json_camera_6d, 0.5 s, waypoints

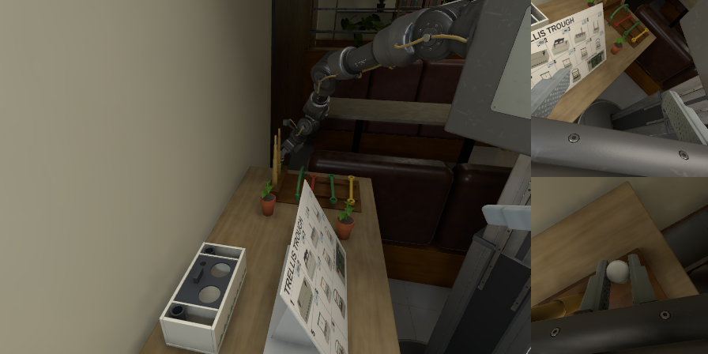R 71 -98 1376, -51 55 66, 51 -42 75, 22. L 306 19 332, -11 7 99, 92 -36 13, 110. Camera 695, 0 -87 -49
{"right": {"position": [0.071, -0.098, 1.376], "rotation": [-0.693, -0.717, 0.066, 0.507, -0.421, 0.752], "gripper": 0.022}, "left": {"position": [0.306, 0.019, 0.332], "rotation": [-0.367, -0.930, 0.025, 0.924, -0.361, 0.128], "gripper": 0.110}}

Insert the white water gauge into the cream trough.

{"right": {"position": [0.087, -0.119, 1.327], "rotation": [-0.700, -0.710, 0.074, 0.506, -0.420, 0.753], "gripper": 0.019}, "left": {"position": [0.306, 0.019, 0.332], "rotation": [-0.367, -0.930, 0.024, 0.924, -0.361, 0.128], "gripper": 0.110}}
